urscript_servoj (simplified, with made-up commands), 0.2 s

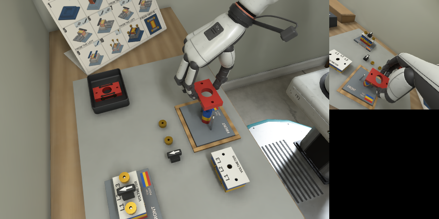R joints 23 -11 137 28 26 -58, 493 -106 941, 0 -1 -100, 100 0 0, 48, tips 22 31 176, 34 101 178, 9 101 178, -14 60 79, -31 59 72. Torso joints 468. Camera 712 295 1426, -15 -59 -79, -95 30 -5
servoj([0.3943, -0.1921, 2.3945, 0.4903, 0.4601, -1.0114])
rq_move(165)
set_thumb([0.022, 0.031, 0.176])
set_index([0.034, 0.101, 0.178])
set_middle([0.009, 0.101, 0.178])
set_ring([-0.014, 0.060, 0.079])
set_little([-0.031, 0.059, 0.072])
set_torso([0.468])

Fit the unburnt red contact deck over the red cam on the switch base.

servoj([0.3506, -0.1906, 2.4211, 0.5134, 0.4189, -0.9776])
rq_move(192)
set_thumb([0.024, 0.055, 0.171])
set_index([0.032, 0.087, 0.175])
set_middle([0.009, 0.088, 0.174])
